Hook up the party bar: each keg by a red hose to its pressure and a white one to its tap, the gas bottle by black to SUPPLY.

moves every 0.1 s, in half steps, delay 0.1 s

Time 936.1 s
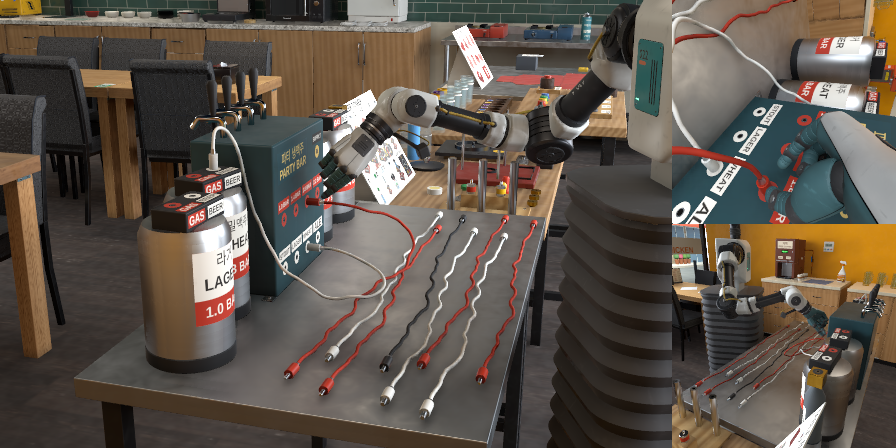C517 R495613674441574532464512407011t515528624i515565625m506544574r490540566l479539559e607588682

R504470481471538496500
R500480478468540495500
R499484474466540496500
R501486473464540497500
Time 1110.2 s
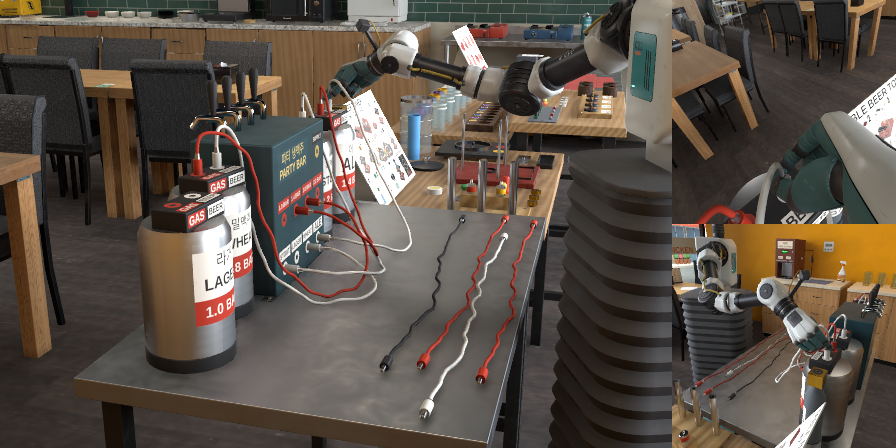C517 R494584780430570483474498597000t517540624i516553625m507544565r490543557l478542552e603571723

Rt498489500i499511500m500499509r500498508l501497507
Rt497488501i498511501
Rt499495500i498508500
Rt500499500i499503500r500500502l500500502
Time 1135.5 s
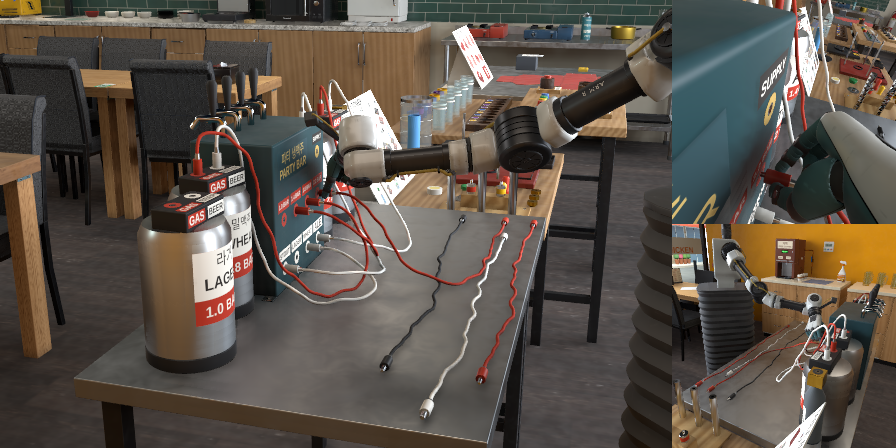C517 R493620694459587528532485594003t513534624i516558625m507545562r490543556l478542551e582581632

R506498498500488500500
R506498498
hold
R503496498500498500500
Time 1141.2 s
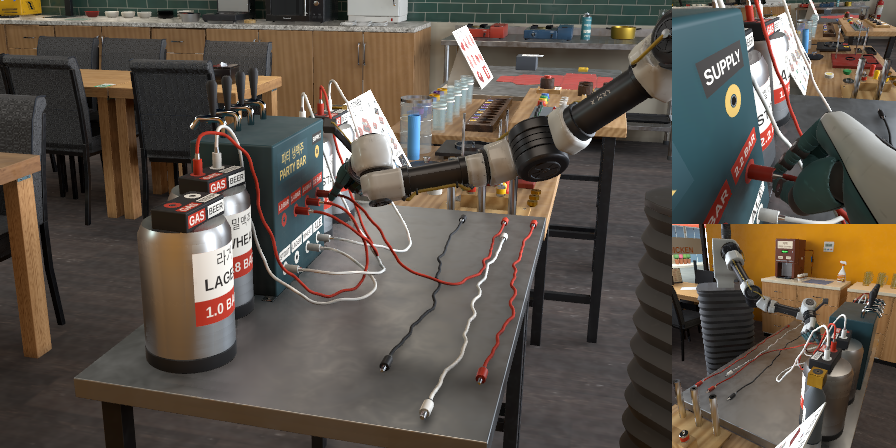C517 R496622692446575537541485590000t512540624i517556627m506545562r490543556l478542551e591586636

R502496499t504504498i501491496m500499505r500498503l501499503
Rt503494500i499503498m500499506r500499505l501498507
R499496496t503491501i499508499m500499506r500498505l500498505
Rt503491501i499509499
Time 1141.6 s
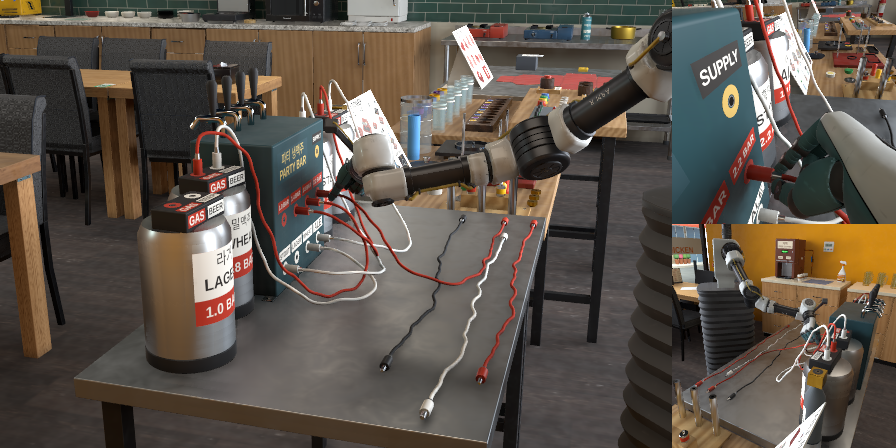C517 R496622692445575537541486590000t514536623i516557625m507544568r490542560l479540556e592586638

Ri499508500m500500502r500500502l500500502
Rt500498500i500502500m500500502r500500502
Rm500500502r500500502
R507486496t500499500i500500501m500500502r500500502l501500501
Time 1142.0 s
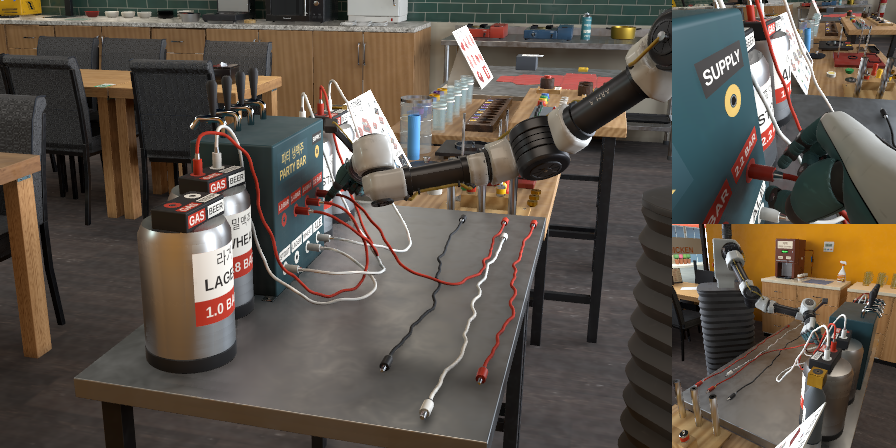C517 R496622692445575537541486590010t515529624i515565625m507544571r490541563l478540558e592586638

R513468491t500499500i500501500m500500502r500500502
R522452485507496496500m500500502
R528442481514492486500r500499501l500499501
R534446472522488476500m500500501r500499501
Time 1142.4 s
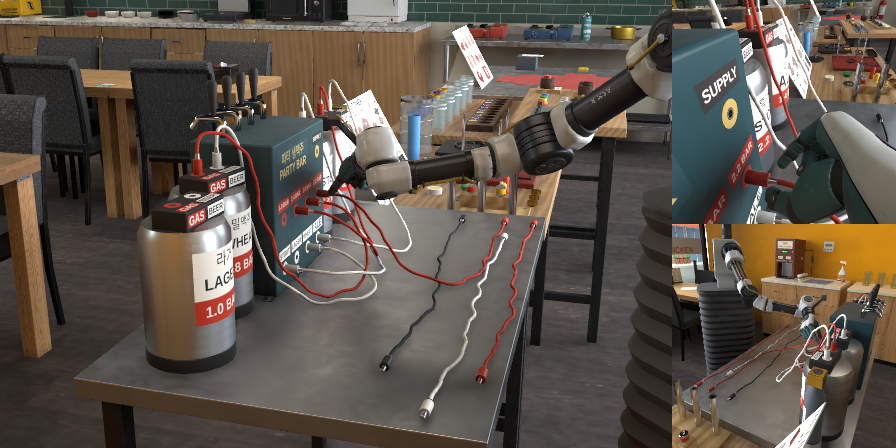C517 R499615690446575538538482591011t515528624i515566625m507544573r490541565l479540559e597583644

R541460465529484468500
R548476460531482464500
R555486456532482462500
R561492451531484460500
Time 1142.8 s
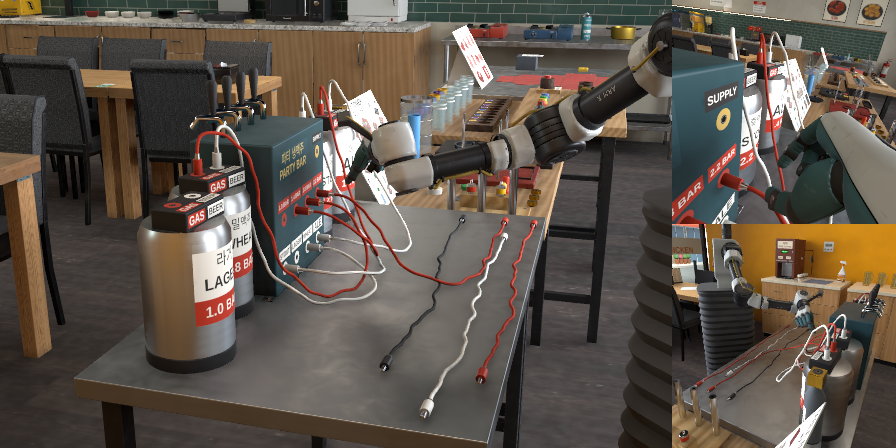C517 R509608683459577549520456587011t515528624i515566625m507543574r490540566l479539560e605582650

R566496448530482458500
R571498445530482458500
R576498444528482459500
R579500445526482461500
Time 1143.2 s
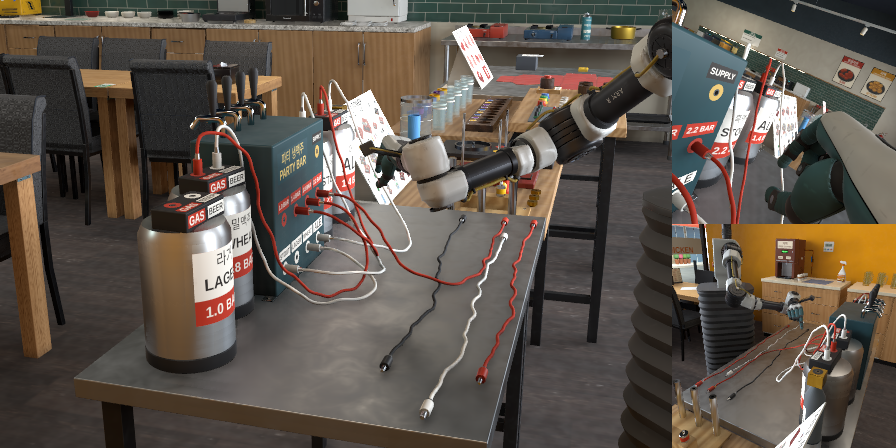C517 R524608672475575562492435576011t515528624i515566625m507543574r490540566l479539560e614583654

R575498450523482463500
R563498458518484469500
R546498469512490478500
R525500480505494487500
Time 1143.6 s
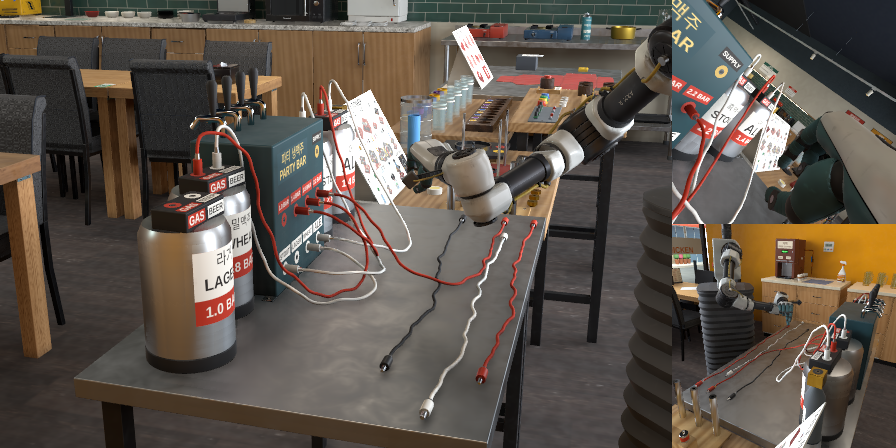C517 R539607663485569570467429562011t515528624i515566625m507543574r490540566l479539560e623583656

R509500492503498493500
hold
hold
hold
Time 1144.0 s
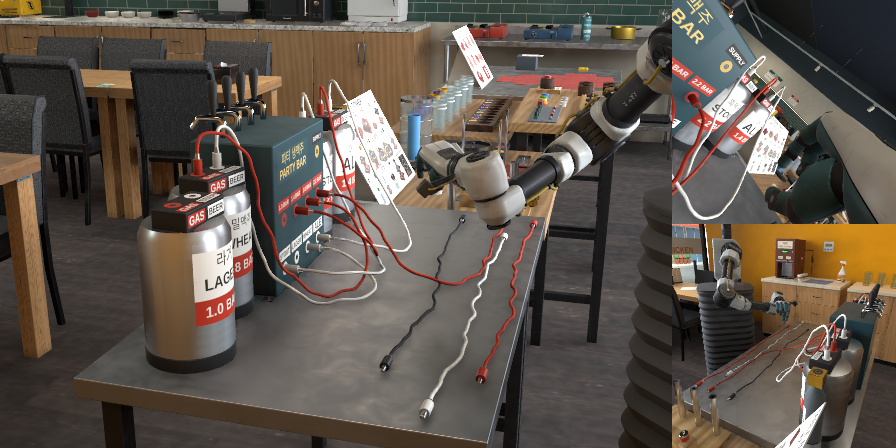C517 R542608662487568572463430560011t515528624i515566625m507543574r490540566l479539560e624583656

hold
R499496496
R497498495
hold
hold
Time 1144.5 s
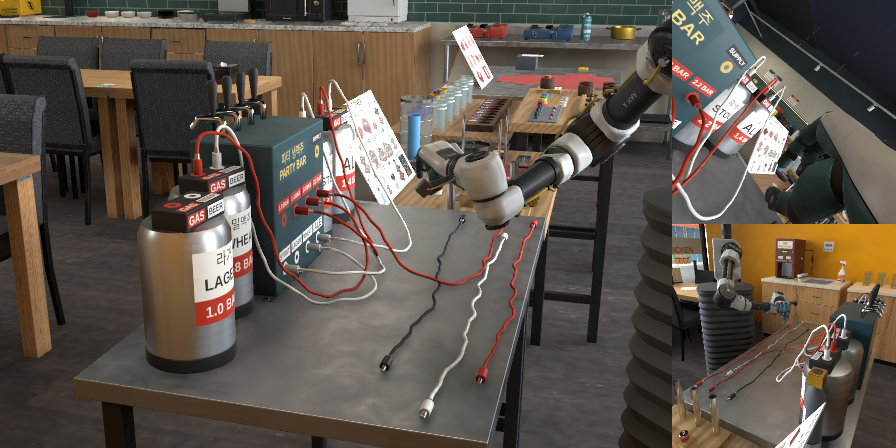C517 R541608661487569572463430561011t515528624i515566625m507543574r490540566l479539560e624584655

hold
B500499500
B498497500
B496494500
B493491500
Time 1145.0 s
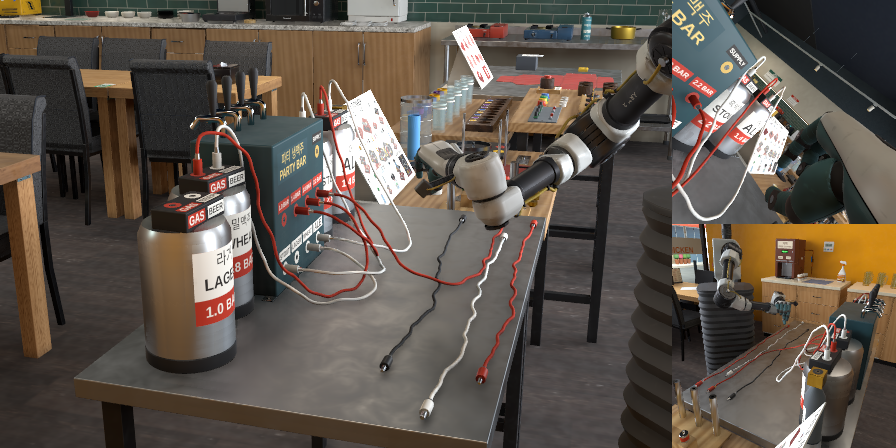C517 R541608662487568572463430560011t515528624i515566625m507543574r490540566l479539560e624584657

B491487500
B489484501
B487481501
B485478501
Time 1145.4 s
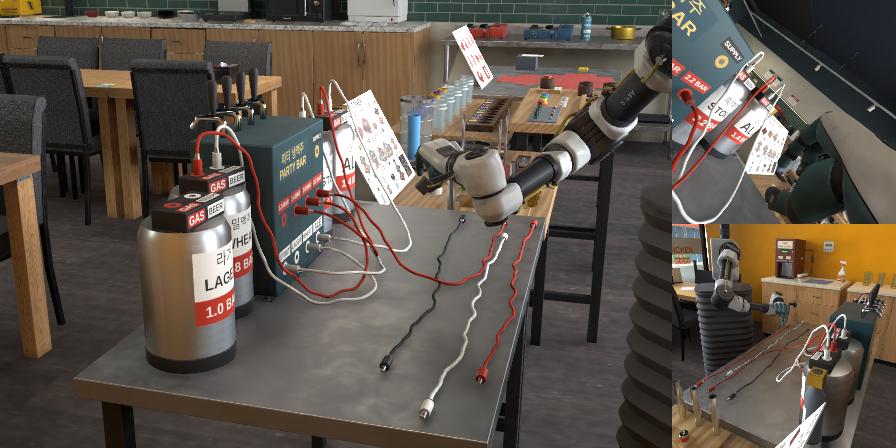C517 R542608669487569572463430561011t515528624i515566625m507543574r490540566l479539560e625584665

B484476500
B482474501
B480471501
B479469501
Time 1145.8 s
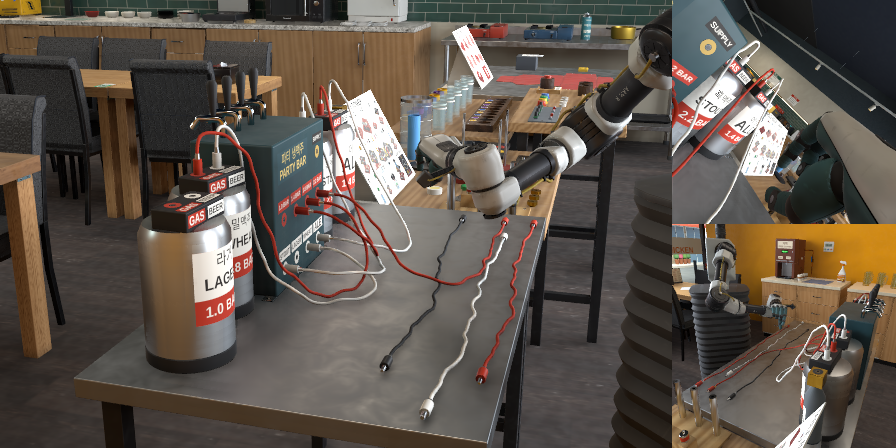C517 R544608682486568572463430560011t515528624i515566625m507543574r490540566l479539560e627584678

B478468501
B477466501
B476464501
B475464501
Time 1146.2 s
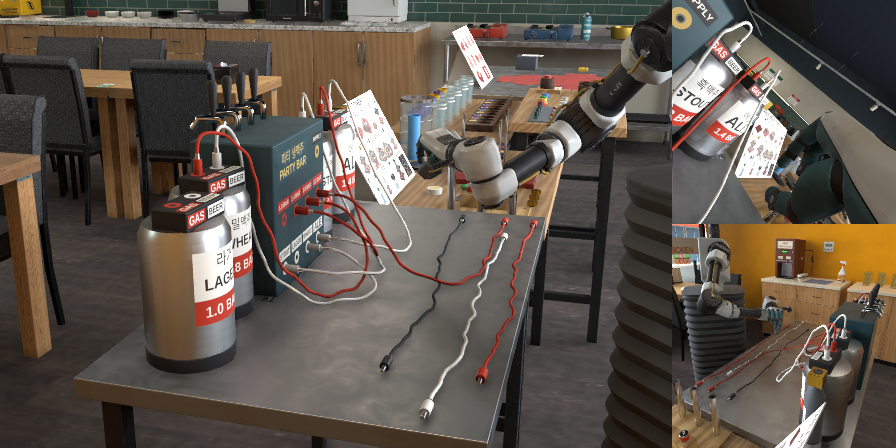C517 R546608699486568572463430560011t515528624i515566625m507543574r490540566l479539560e629584696

B475464501
B475464501
B475464501
B475464501
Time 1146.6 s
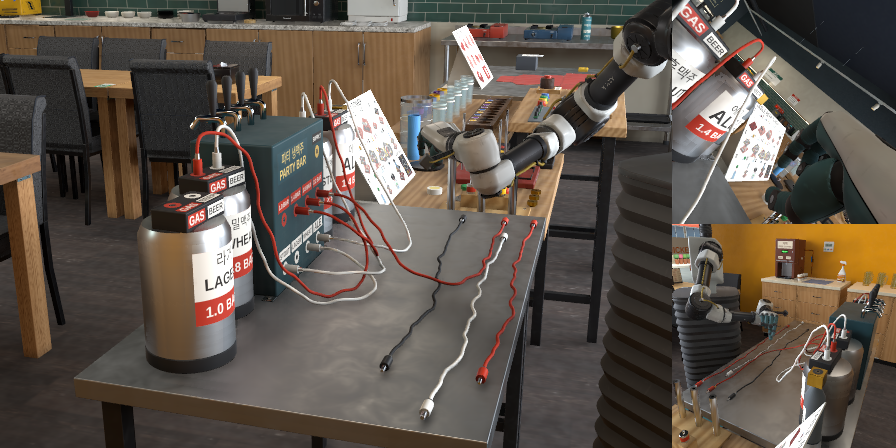C517 R549608718486569571462430560011t515528624i515566625m507543574r490540566l479539560e631584715

B475464501
B476465501
B477466501
B478468501
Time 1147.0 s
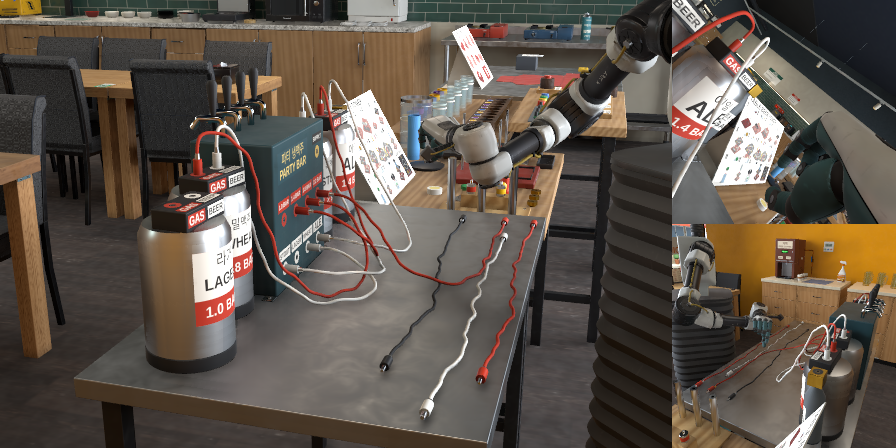C517 R551608736486569571462430560011t515528624i515566625m507543574r490540566l479539560e634584733

B479470500
B481472500
B482474501
B483476501
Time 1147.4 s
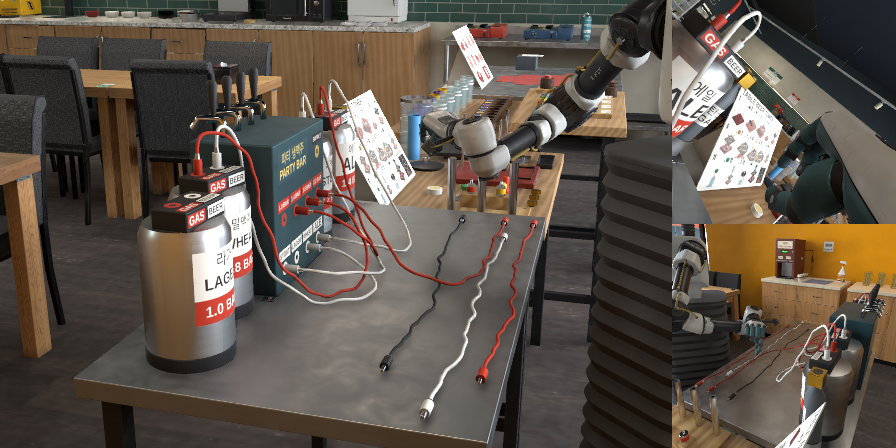C517 R553608751486569571462430560011t515528624i515566625m507543574r490540566l479539560e636584748

B486478501
B488481500
B490485500
B491488500
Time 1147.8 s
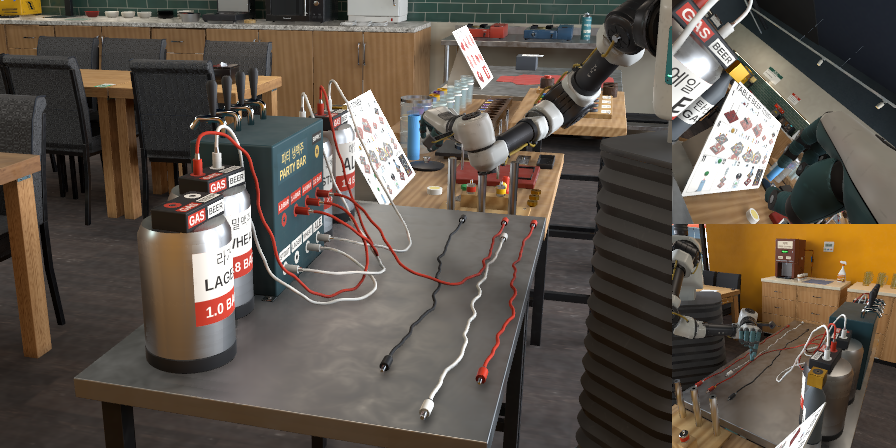C517 R554608762486569571462430560011t515528624i515566625m507543574r490540566l479539560e637584758

B494491501
B496494501
hold
hold
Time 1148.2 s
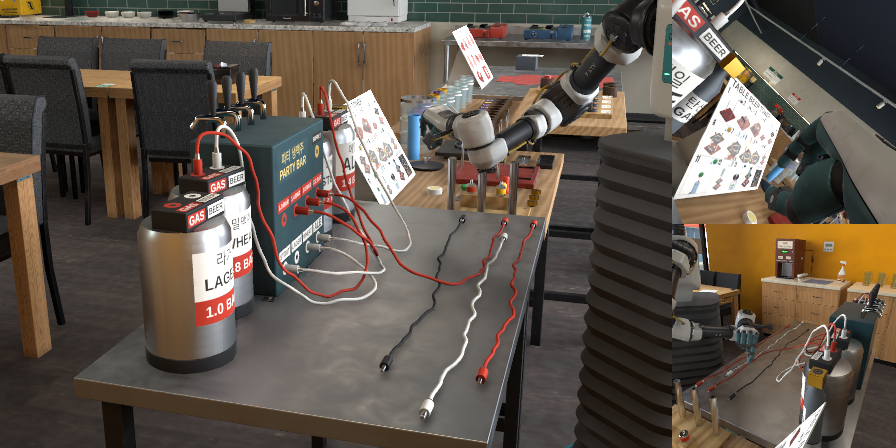C517 R555608766485569571462430560011t515528624i515566625m507543574r490540566l479539560e637584761

hold
R515502490503496493500
R537510483506492484500
R561522473505488472500
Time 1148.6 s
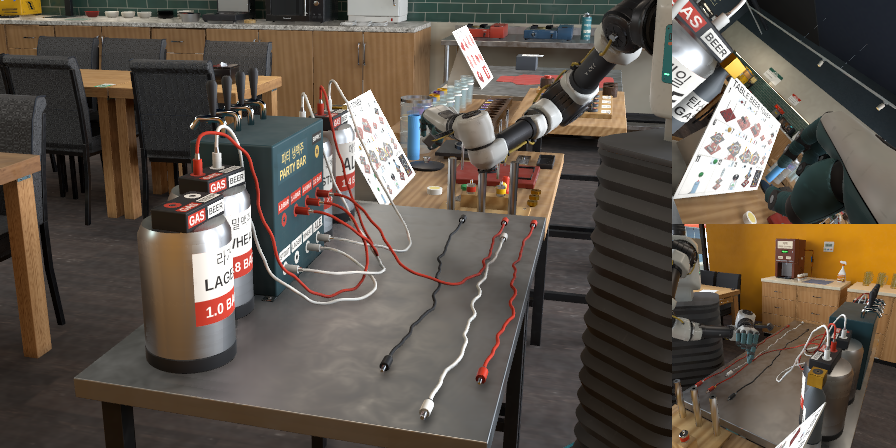C517 R557608765486568572458430558011t515528624i515566625m507543574r490540566l479539560e640584761

R580532465505486461500
R588540462501484456500
R589550464498482453500
R586558466495482453500
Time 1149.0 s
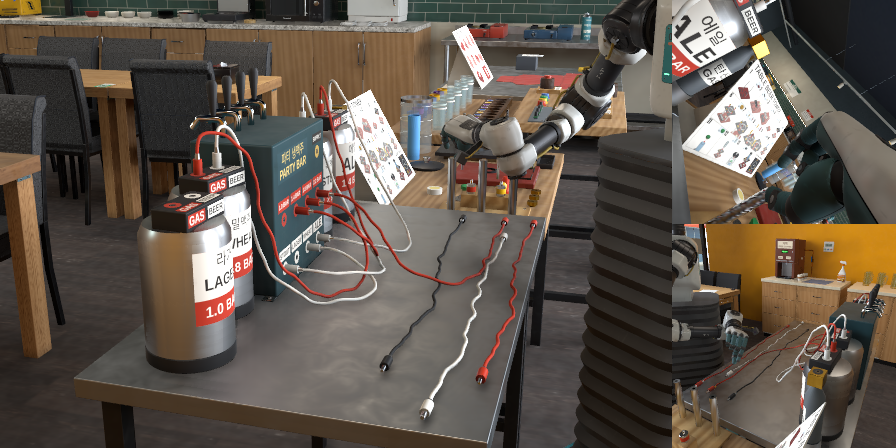C517 R574616758498569573434445550011t515528624i515566625m507543574r490540566l479539560e655587760

R583564469492482452500
R576568470489482452500
R571568474490480453500
R556564476492480460500
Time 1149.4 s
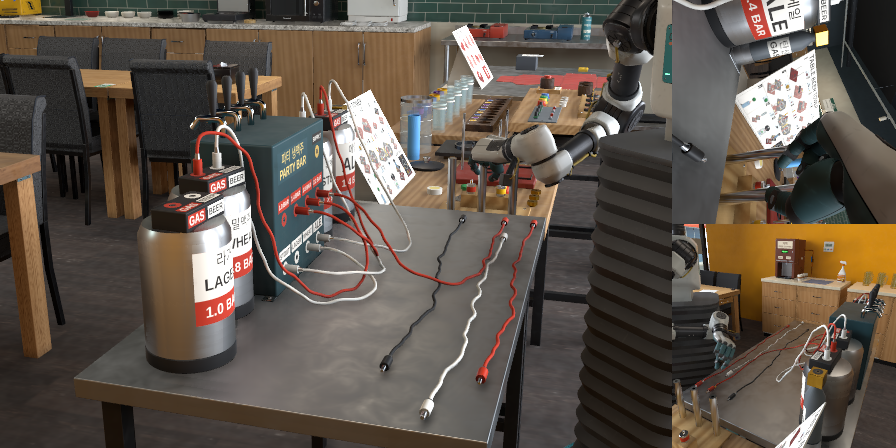C517 R592631752513571570413475542011t515528624i515566625m507543574r490540566l479539560e674590753

R542558479493480464500
R523546484495484475500
R512530492496488483500
R502514496
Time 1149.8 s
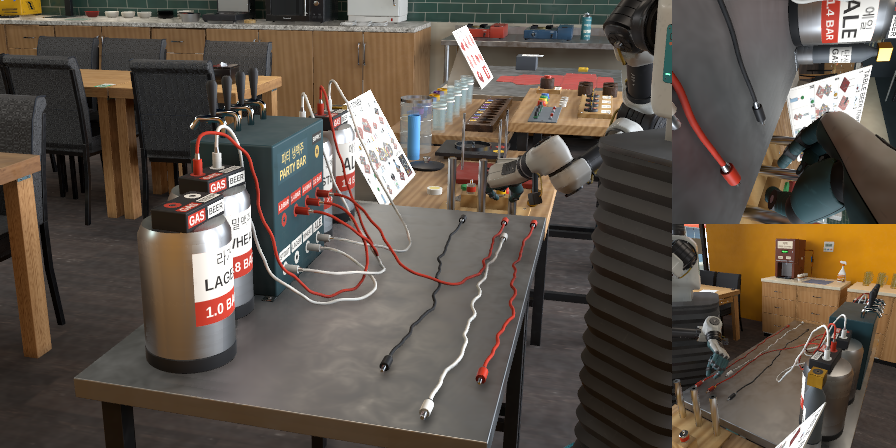C517 R601643749520569569405498530011t515528624i515566625m507543574r490540566l479539560e681591748

hold
R499498496500500500500
R501496497
R499500498
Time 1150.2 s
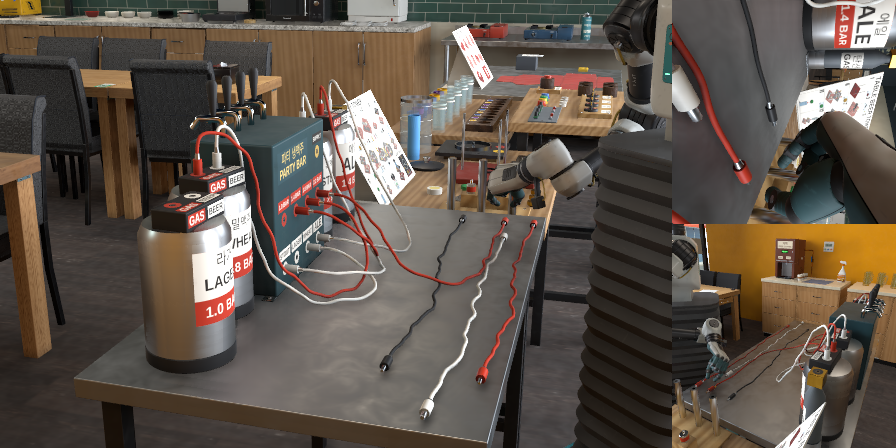C517 R601644748520570569404500529011t515528624i515566625m507543574r490540566l479539560e681591748

R501518504500502500500
R501536509500504500500
R501542509500504500500
R501538504
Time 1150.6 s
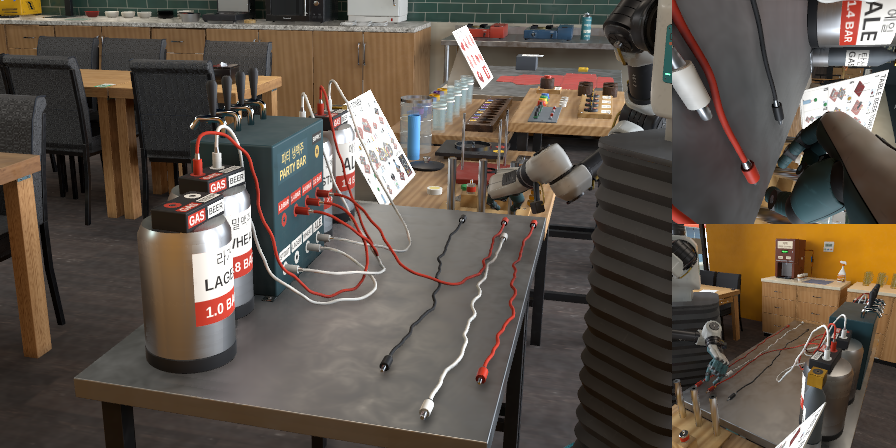C517 R601649750522570568405500530011t515528624i515566625m507543574r490540566l479539560e681593746

R500530500500502500500
R501520497
R501508497
R499500498
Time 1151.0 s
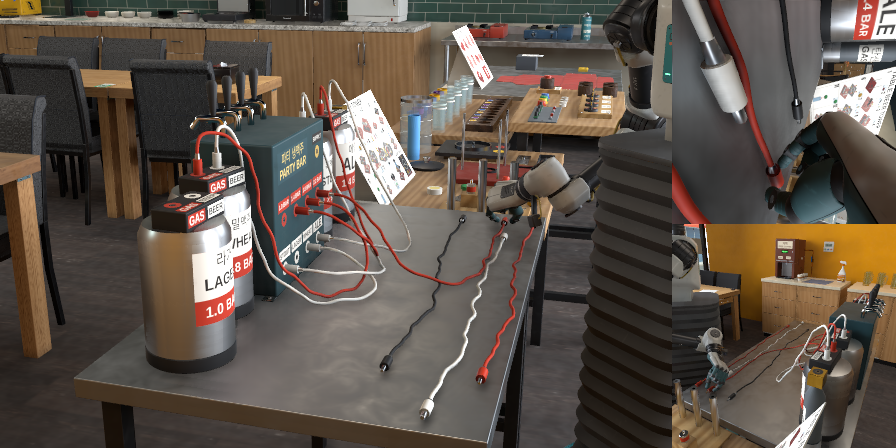C517 R602656751523569568405500531011t515528624i515566625m507543574r490540566l479539560e681595744

hold
Rt500505500i500496500
hold
Ri500496500
Rt500504500i500496500
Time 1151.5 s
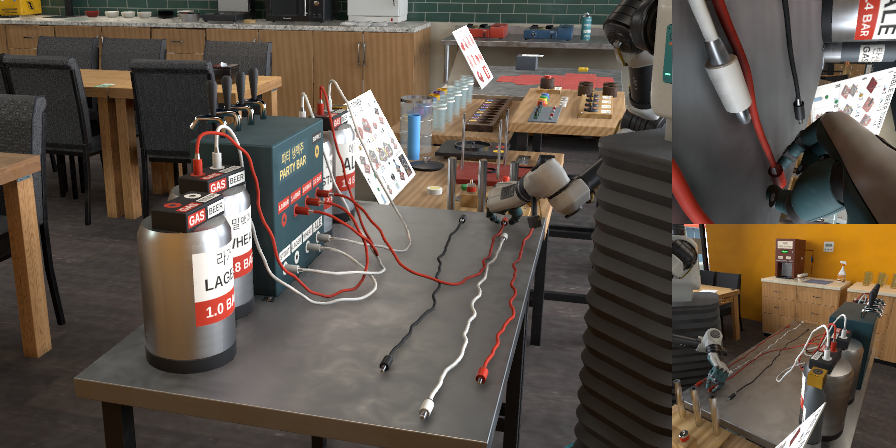C517 R601656751523570568405500531006t515532624i515563625m507543574r490540566l479539560e681595744

Rt500504500i500496500
Rt500499500i500499500
Rt501505498i501495498r500500499l500501499
Rt501510496i502490496m500500497r500500497l501500498
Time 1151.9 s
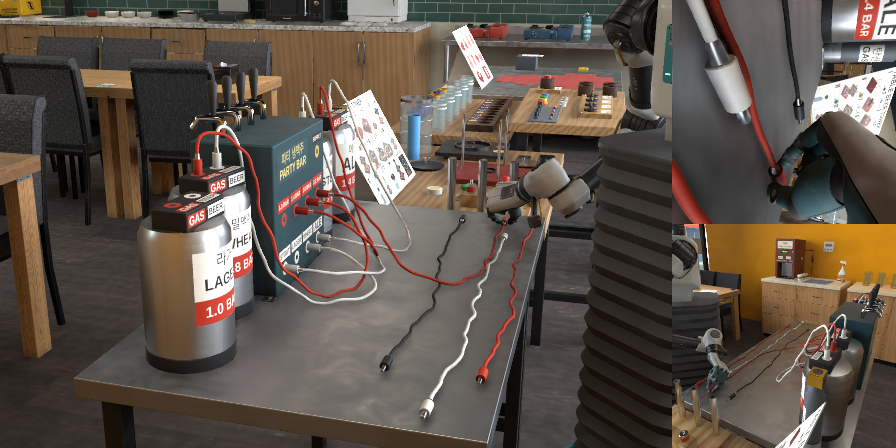C517 R601656751523570568405500531005t515533625i515562626m507544574r490540566l479539560e681595744

Rt501512496i502489496l501500497
R499490498t501506498i501494498m500500497r500500497l501501497
R499482498m500500497r500500497l501500497
R499470498m500500497r500500497l500500498
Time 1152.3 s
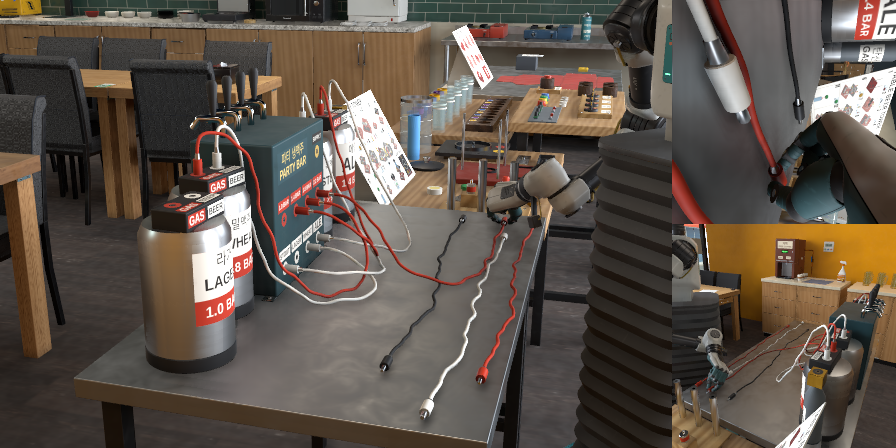C517 R601655751522570568405500531003t515534624i516560625m507544571r490540562l479539556e681594745

R501466497m500500497r500500497l500500498
R499476496
Rm500500497r500501498l500501498
hold
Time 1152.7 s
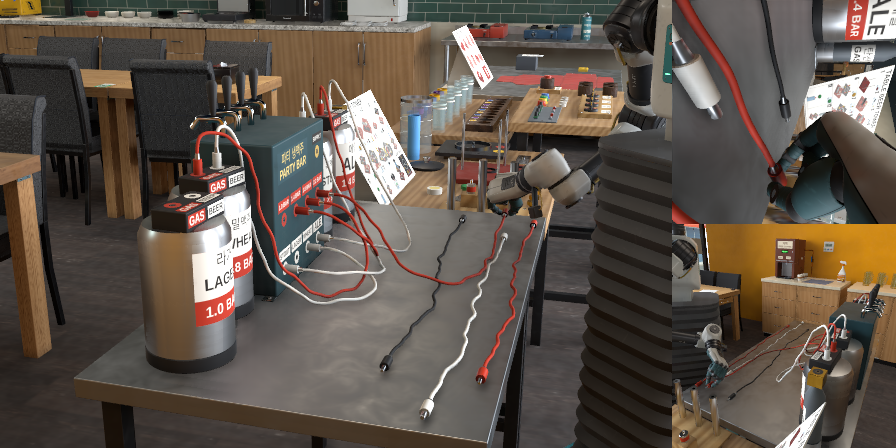C517 R601650751523570568405500531003t515534624i516560625m507544567r490540559l479540554e681592747

hold
Rm500501498r499501499l500501499
hold
R500498500
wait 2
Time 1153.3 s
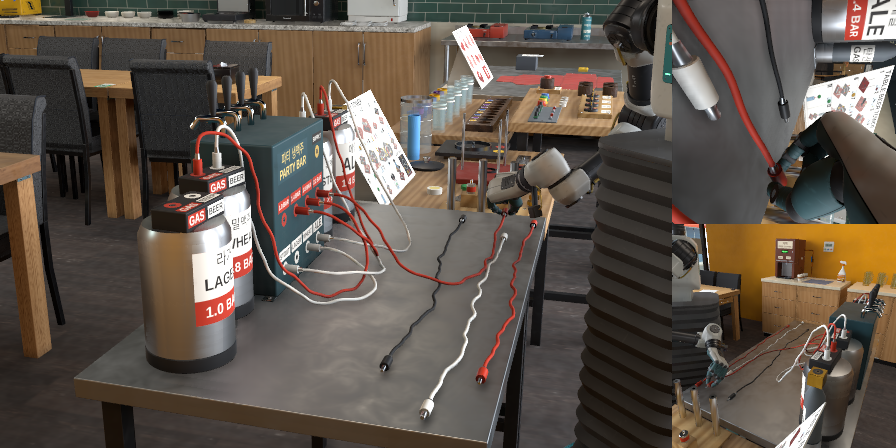C517 R601650751523570568405500531004t515534624i516560625m507545564r490541558l478541552e680592748

hold
R496478498505502504500t500508498r500501499
R489456498507506510500i501493498l500501499
R473436499514512524500m500500499r500501499
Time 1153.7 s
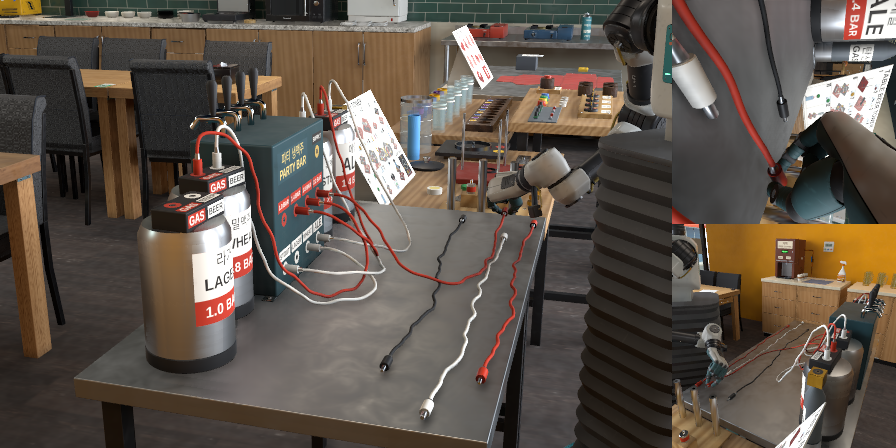C517 R601647751522569569405497532004t515534624i516560625m507545564r490542557l478541552e680592748

R458426499522516536500r500501499
R444420499525518544500t501508498i501492498
R433420497524518546500t501510497i501490497
R425422495521516549500t502512496i502488496
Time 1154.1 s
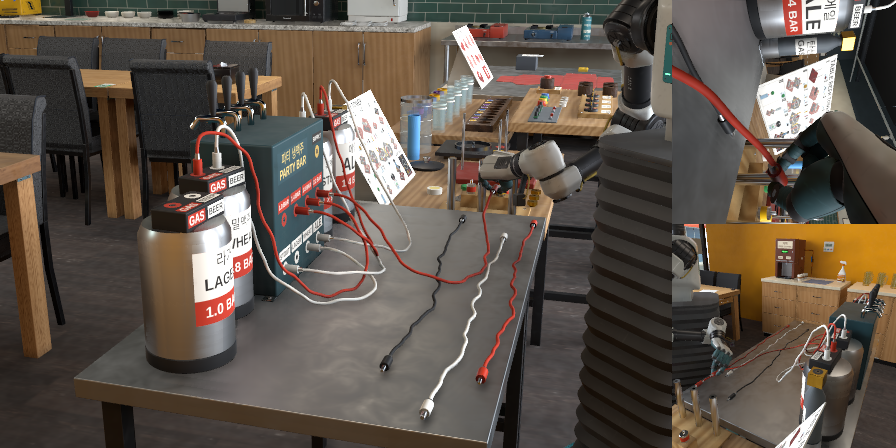C517 R591631752512563577415467541004t515534624i516560625m507545563r490543556l478542551e671598745

R416424494519514553500t502514495i502487495
R408426492511512553500t502516495i502485495
R403426488506510552500t503518494i503483494
R400426483499506552500i503484494
